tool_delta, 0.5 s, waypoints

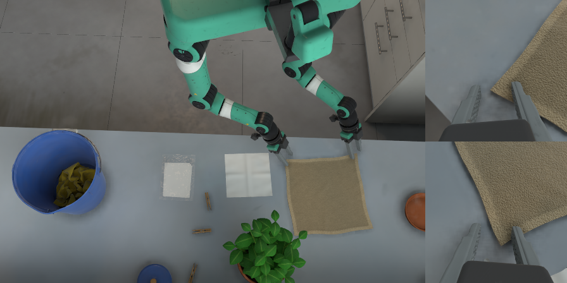R 313 1474 493, 50 82 -28, -44 -4 -90, 38. L 589 1474 519, 38 82 -43, -71 -3 -70, 38. Base. Camera 1491, 1 93 36, 100 -1 0

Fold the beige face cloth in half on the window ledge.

R498500505500500500500 L499500506500499500500
